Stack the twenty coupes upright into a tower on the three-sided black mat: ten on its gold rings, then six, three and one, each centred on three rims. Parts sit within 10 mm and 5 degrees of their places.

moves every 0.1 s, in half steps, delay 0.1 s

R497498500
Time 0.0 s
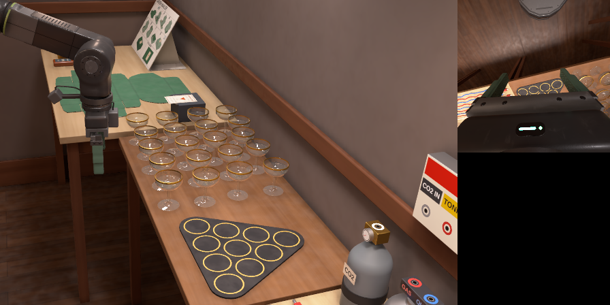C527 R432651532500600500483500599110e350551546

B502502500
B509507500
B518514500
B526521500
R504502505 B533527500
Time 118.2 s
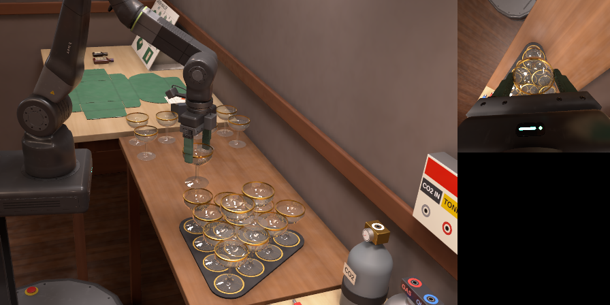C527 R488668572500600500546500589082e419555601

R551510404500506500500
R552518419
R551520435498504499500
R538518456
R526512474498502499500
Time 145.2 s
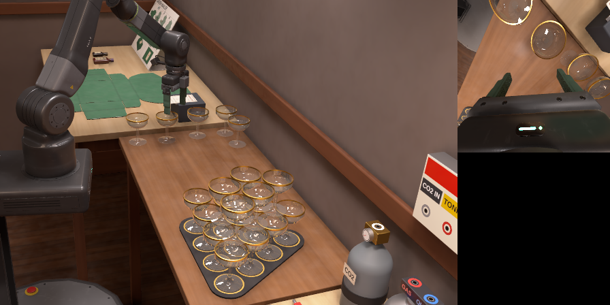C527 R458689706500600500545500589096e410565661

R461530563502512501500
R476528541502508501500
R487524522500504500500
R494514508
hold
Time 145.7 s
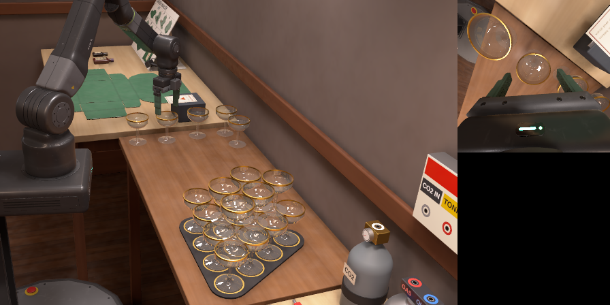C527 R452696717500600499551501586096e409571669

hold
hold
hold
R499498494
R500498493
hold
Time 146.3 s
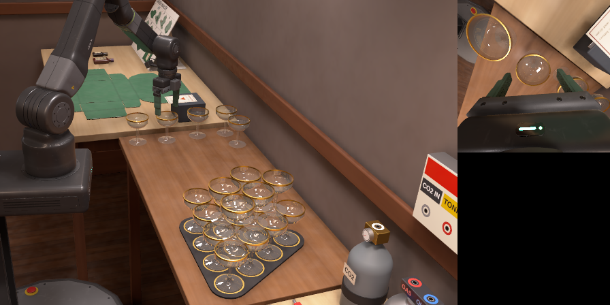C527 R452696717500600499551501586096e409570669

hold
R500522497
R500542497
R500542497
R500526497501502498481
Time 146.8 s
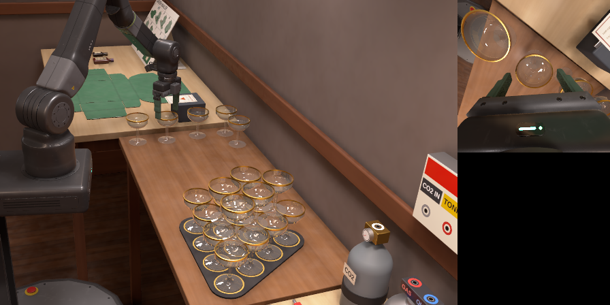C527 R453702716500600499551501586096e411574672

R498514496
R500506497
hold
hold
hold
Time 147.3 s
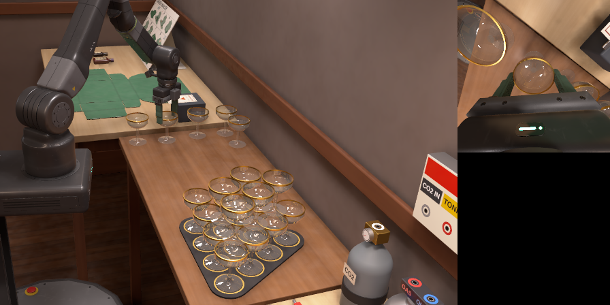C527 R453705716500600500552500585079e411575673

hold
R498482496500498500496
R500462490
R507450466
R515450437
R521452415
R524458400500502500500
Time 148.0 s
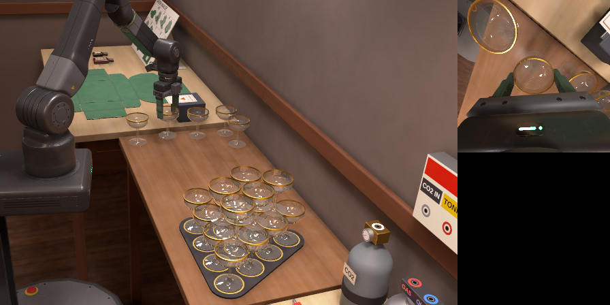C527 R455695707500600500551500586079e410566662

R527466392
R529470390
R529472390
R527472389
R527474389
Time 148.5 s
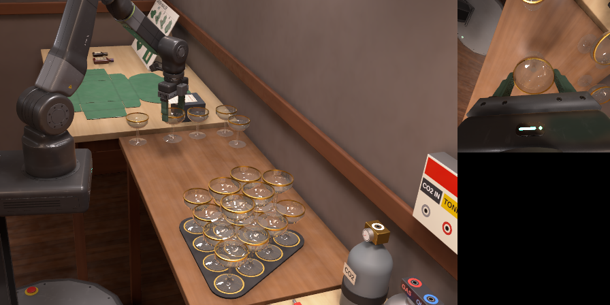C527 R462686679500600500552500585079e410558644

R527474389
R527474389
R529474390
R529474390
R529474390
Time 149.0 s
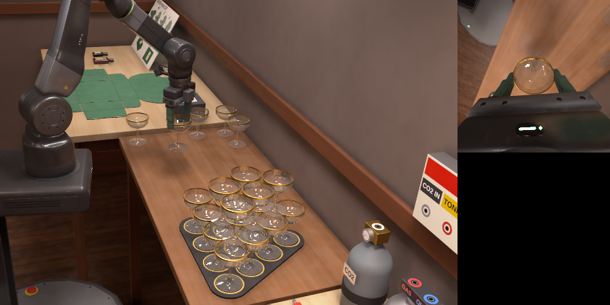C527 R470680650500600500552500586079e409553628

R529474390
R529474390
R530474389500502500500
R530474389
R530476389
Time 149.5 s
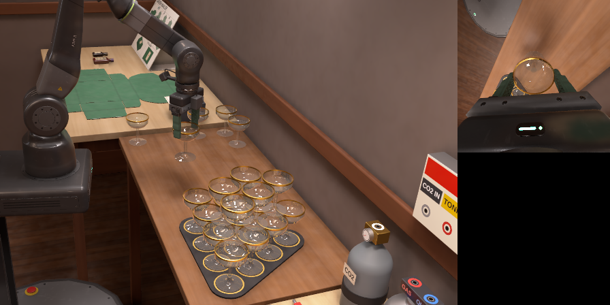C527 R477673620500600501553499585079e409552617

R530476392
R533480391
R534484389
R539492390
R541498394
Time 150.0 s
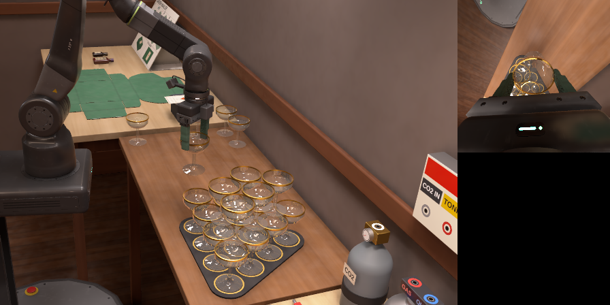C527 R485668591500600501553499585079e415553607

R543510408
R542520424
R533524450
R522520472
R510510490
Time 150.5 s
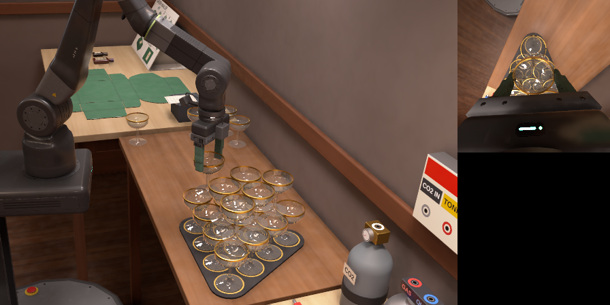C527 R496673571500600501553500585079e427559600

R501502498498502499500
hold
hold
hold
hold
R498496503
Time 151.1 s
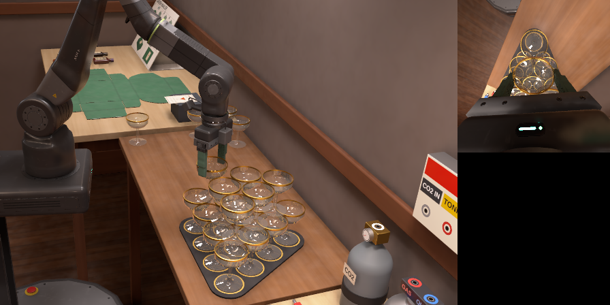C527 R496674570500600500553500585079e428559600

R497496505
hold
hold
hold
R501510498
R506520495
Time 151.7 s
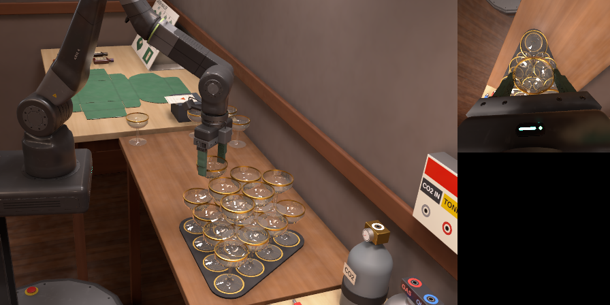C527 R496675570500600500553500585079e428560600

R506520495
R501512498500500500517
R497504500
hold
hold
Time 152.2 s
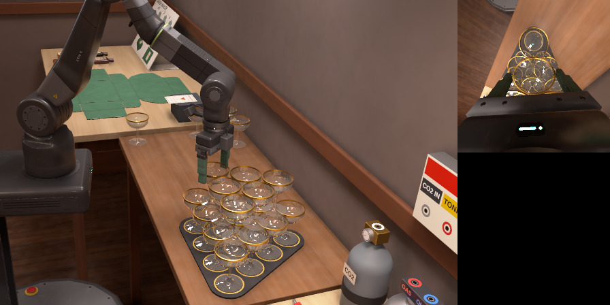C527 R497678570500600500553500585096e431561599

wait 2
R497480500
R498460503
R498442516
R503436537
R507452569498496499500
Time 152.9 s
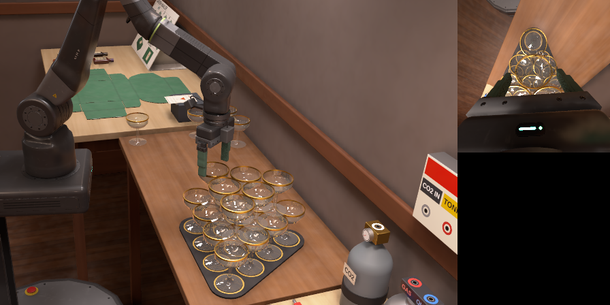C527 R498667573500600500553500585096e425558601

R511476596498494496500
R513498610498494496500
R513510612498492496500
R515518611497490493500
R515522611497490493500
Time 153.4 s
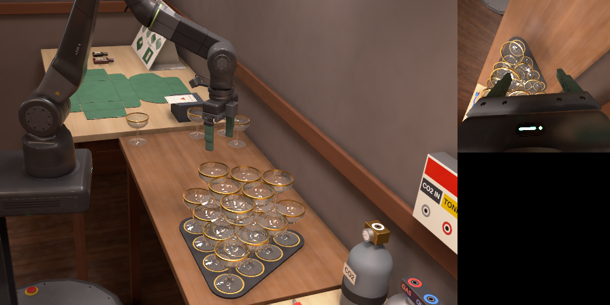C527 R502667601504600497547500588096e423557613

R513522612497490493500
R516520612497490493500
R515520611499490492500
R515522611499490492500
R515520611499490492500
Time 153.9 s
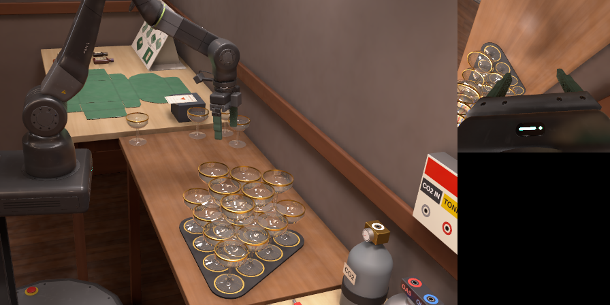C527 R506672628510599495540501592096e426560626

R515520611497490493500
R513520610499490494500
R515522611500490493500
R515520611499490492500
R515520611499490492500
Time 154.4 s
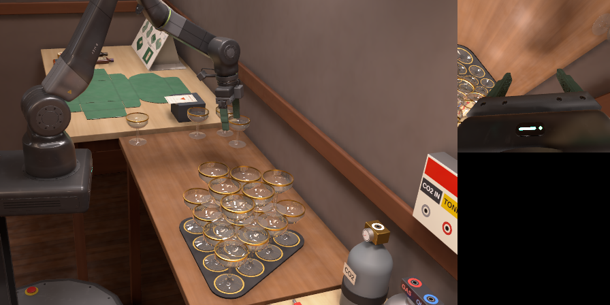C527 R511679661517598494531501595096e431566641

R515520611500490493500
R515522611500490493500
R516522609499490492500
R514524608499490492500
R514526608500490493500
